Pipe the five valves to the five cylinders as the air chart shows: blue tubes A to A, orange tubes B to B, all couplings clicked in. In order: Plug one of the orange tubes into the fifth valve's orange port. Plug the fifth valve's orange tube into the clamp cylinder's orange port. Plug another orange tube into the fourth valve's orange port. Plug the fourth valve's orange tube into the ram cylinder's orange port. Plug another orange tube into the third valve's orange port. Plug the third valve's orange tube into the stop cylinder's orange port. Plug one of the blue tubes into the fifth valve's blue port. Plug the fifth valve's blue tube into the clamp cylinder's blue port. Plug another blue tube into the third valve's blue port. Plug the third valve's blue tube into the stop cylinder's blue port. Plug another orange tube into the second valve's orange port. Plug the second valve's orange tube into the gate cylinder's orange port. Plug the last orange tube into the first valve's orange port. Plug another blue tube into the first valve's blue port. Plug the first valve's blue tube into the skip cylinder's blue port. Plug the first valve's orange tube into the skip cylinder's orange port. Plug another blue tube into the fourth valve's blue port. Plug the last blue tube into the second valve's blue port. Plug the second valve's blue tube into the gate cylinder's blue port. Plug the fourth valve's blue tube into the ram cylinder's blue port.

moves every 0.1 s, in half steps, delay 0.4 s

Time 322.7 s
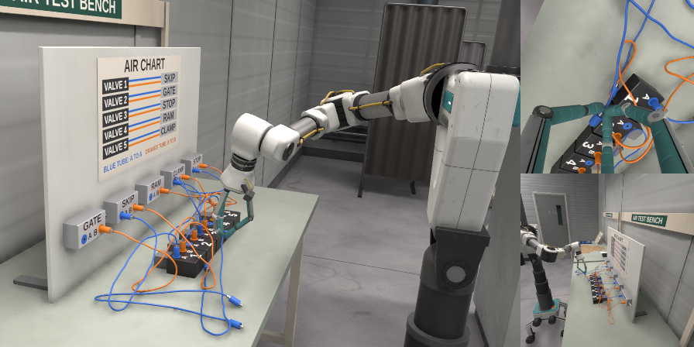C516 R488624549479596520404476513000t500488699i501501700m495503698e564547600

R509474566473534531500
R507476567473534531500
R507480567472534532500
R506482566472534532500
R505484567472534532500
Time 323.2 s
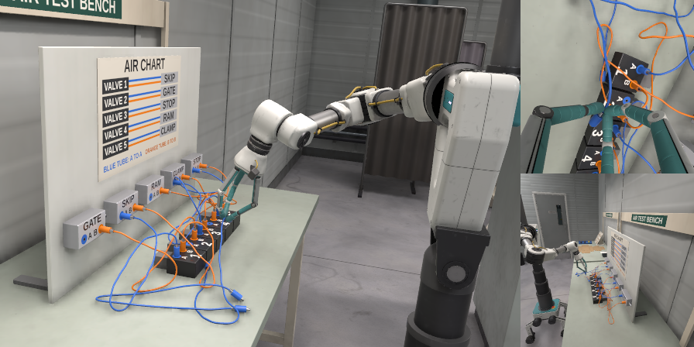C516 R488616560463592509416462540000t500489699i501501700m495503698e584544609

R502486567473534531500
R500488568473534531500
R499490567473534531500
R499490567473534531500
R496492566473536531500
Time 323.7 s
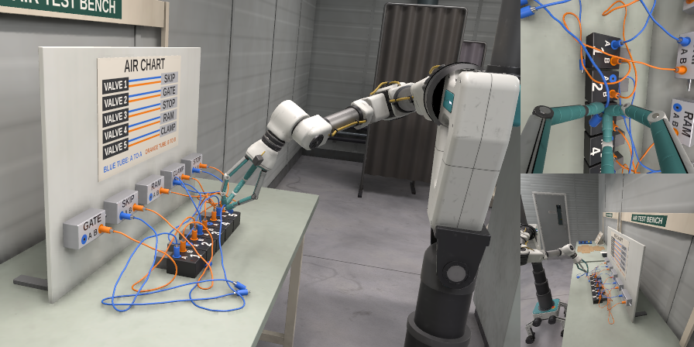C516 R488612573446584503437457565000t500489699i501501700m495503698e604539614

R495494565472536532500
R492496565472534532500
R488498563472534532500
R484498561473534531500
R485500550475530526500
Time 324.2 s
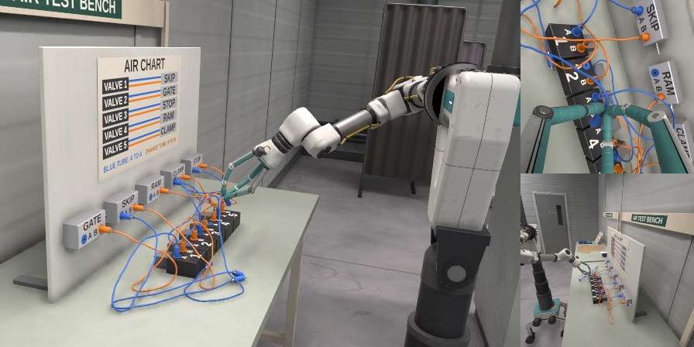C516 R486610587431572504464461585000t500489699i501501700m495503698e618533615

R486502536483522520500
R490502522488514513500
R491502511492510512500
R491500508492508509500e503518497
R492500509494508508500e505526496
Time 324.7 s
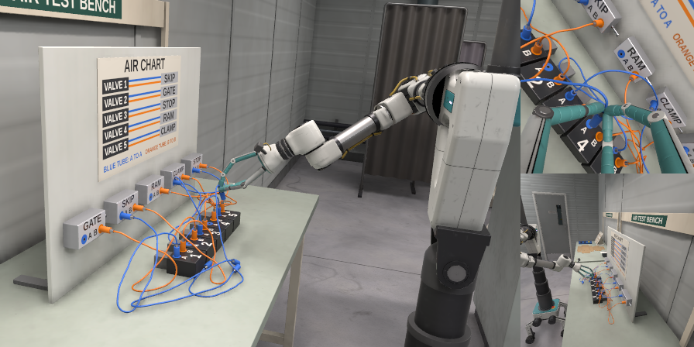C516 R482609600419559509491473596000t500489699i501501700m495503698e622532614

R492502509494508508500e510536494
R493500511494508508500e511544491
R490506513491512511500e517562486
R484518521486520517500e522602473
R480534525481526521500e525644455
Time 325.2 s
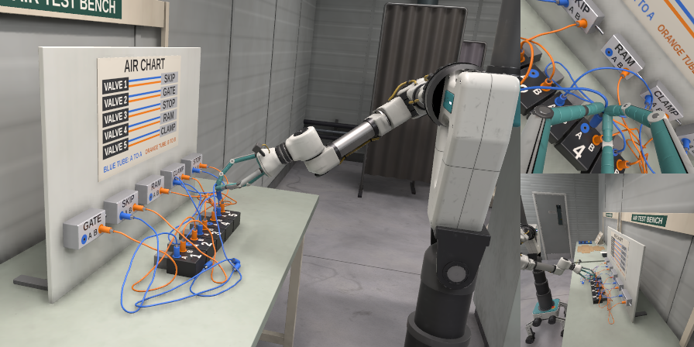C516 R480610603416554511500479598000t500489699i501501700m495503698e622535614

R481550527481528524500i490494495m504497498e528668437
R488558520483524520500e526664425
R495560512490516513500e520638428
R498552504i491494496e513602441
R500534500e507560462
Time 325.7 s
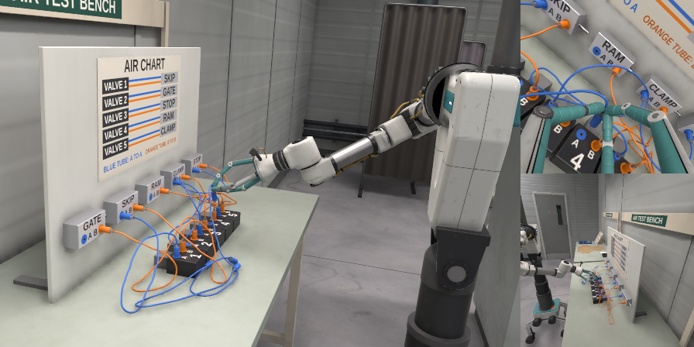C516 R477613607413547516512488599000t500489699i501501700m495503698e625549611

Re504530480
hold
hold
hold
hold
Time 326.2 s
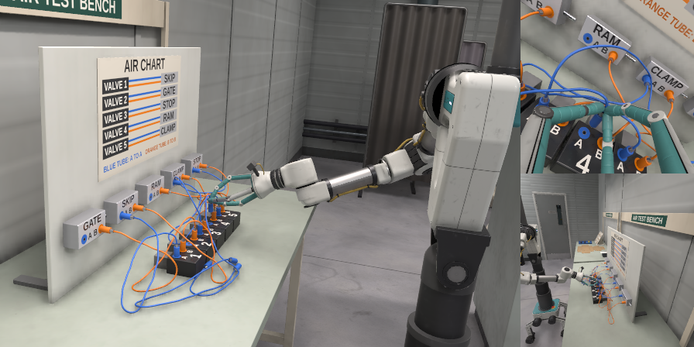C516 R476623610411542521521495598000t500489699i501501700m495503697e628574599

hold
hold
R500494497
hold
hold
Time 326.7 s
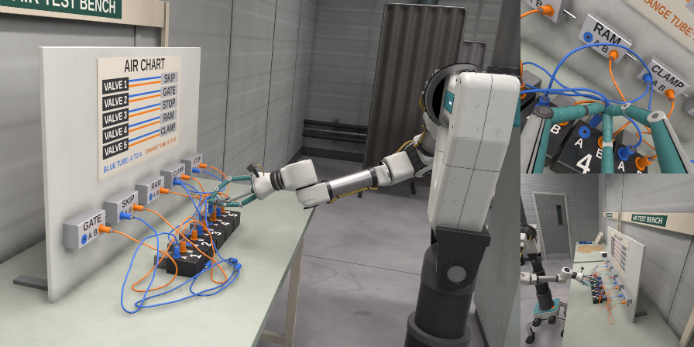C516 R476624610411541521521495598000t500489699i501501700m495503697e628575598

hold
R500508497498500504500
R503520497499500508500e514558454
R503532497498500513500e517584430
R506534498499500514500e516588420
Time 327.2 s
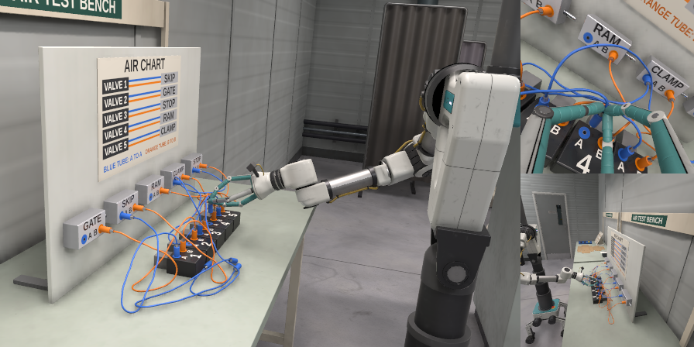C516 R475623610411541521521495598000t500489699i501501700m495503697e628575598

R506528498e511570433
R504522499e505550451
R503516497
R500516497
hold
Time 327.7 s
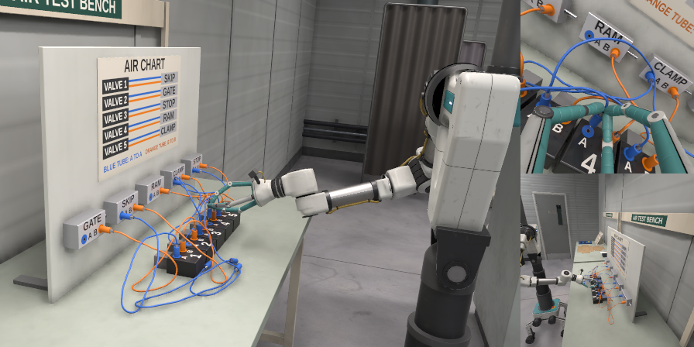C516 R475628610409536520521498598000t500489699i501501700m495503697e630585591

R500504497
hold
hold
R499496498497500487500e489456546
R499496498494500474500e478418582
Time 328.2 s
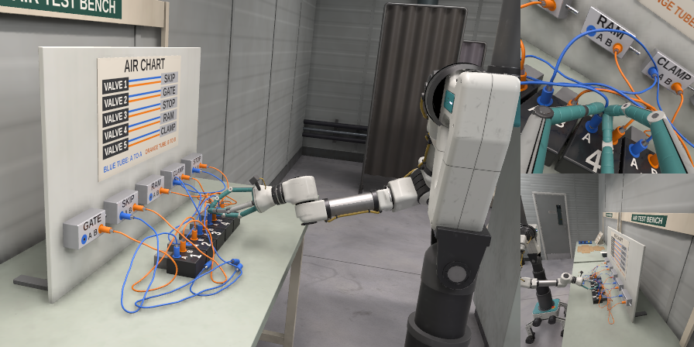C516 R476631610408535521521498598000t500489699i501501700m495503697e630592584

R501502502495500473500
R506512500496500480500e487456543
R509520498e498494507
R509522495e504514489
R507522496
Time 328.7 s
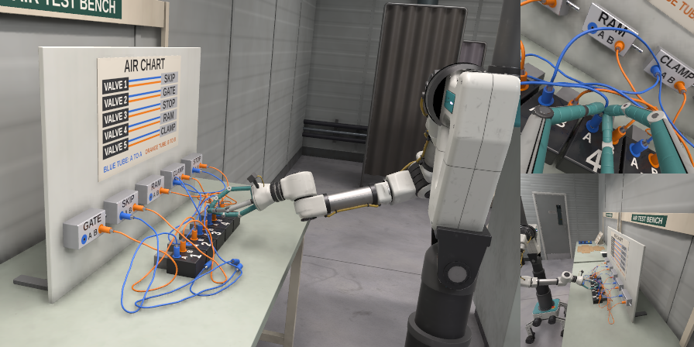C516 R475631610411541520521498598000t500489699i501501700m494503698e629588588

hold
Rm503497499
hold
hold
R503514497
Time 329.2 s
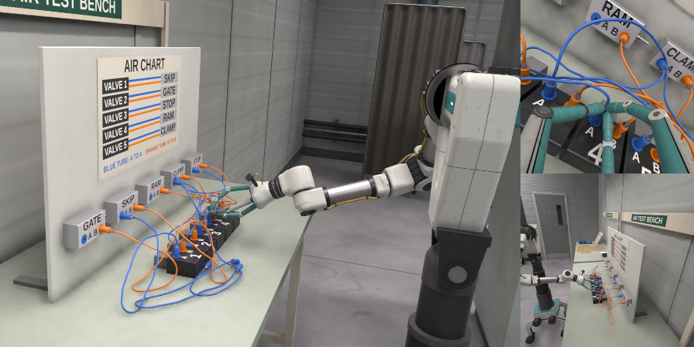C516 R476633610413546519521498598001t500490698i506501701m497503697e628584592

R506516498
Re504510489
hold
Rt500505499i486493494
R502510499t500506498i485492493m504497498
Rt500507498i483492492m505497498
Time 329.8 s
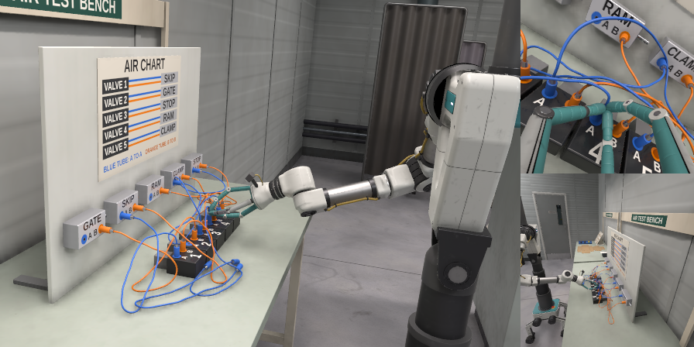C516 R477633610413546519521498598000t500491698i507501701m498502697e628584591

Rt500508497i482491491m507496497
Rt500509497i481490491m508495497
Rt500510496i480489490m510494496
R502508499t500511496i478489489m511494495
R502502499t500512496i477488489m512493495
R502496499t500513495i476487487m514492494
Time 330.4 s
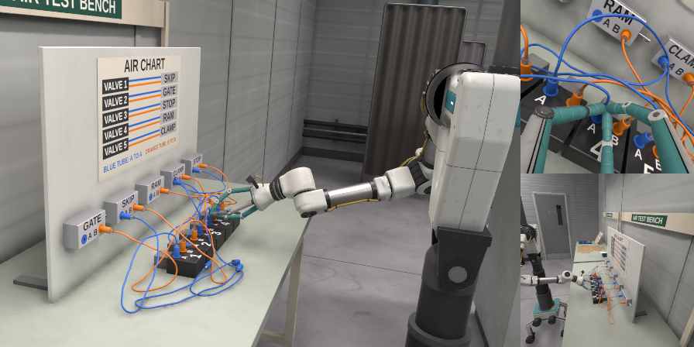C516 R477634610413546519521498598000t500491698i504501701m497502696e629586590

R502490499t500514495i475486487m515492494
R502488499t500515495i473485486m516491493
Rt500513495i476487487m514493494
R502488496t500507498i484491492m507497498
Rt500505499i486492494m505499499
R502494496t500503499i488494494m504499499
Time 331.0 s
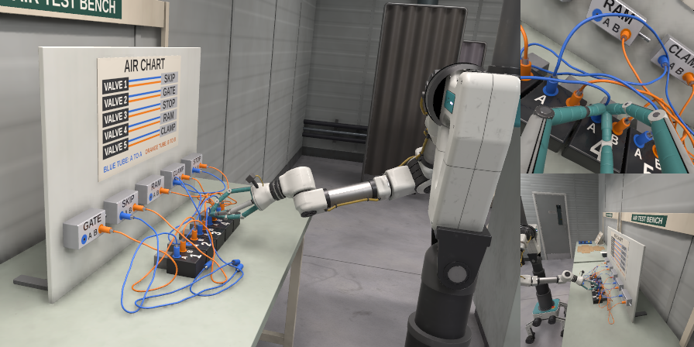C516 R477634610414547519521498598000t500491698i503501701m497501696e629585591

Rt500505499m506498498
Rt500501502i499501499m501501503
Rt500496502i507505499m495504502
Rt500491501i512508499m490507502
Rt500489500i512507499m490507500
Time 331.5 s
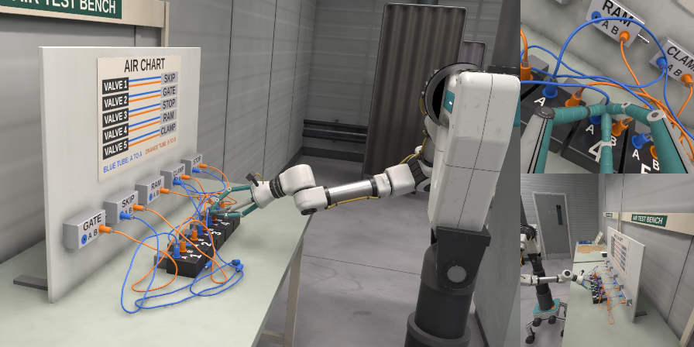C516 R477633610414547519521498598000t500492698i503500701m495501697e629584591

hold
Rm497502500
hold
hold
hold
